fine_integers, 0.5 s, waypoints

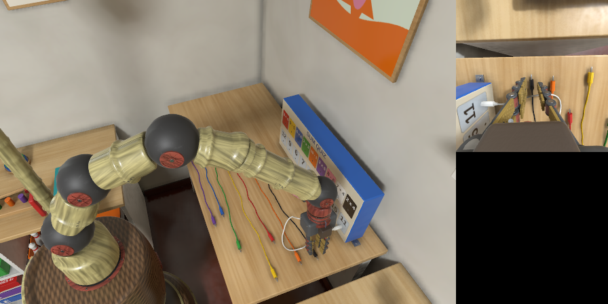R 661 -292 50, 4 -10 -99, -99 15 -5, 25. Camera 242 -584 989, 29 62 -72, 88 -48 -6
66052,-29201,4961,20227,-23530,1571,2451

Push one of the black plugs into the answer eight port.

66564,-27374,1946,20310,-23495,1588,0
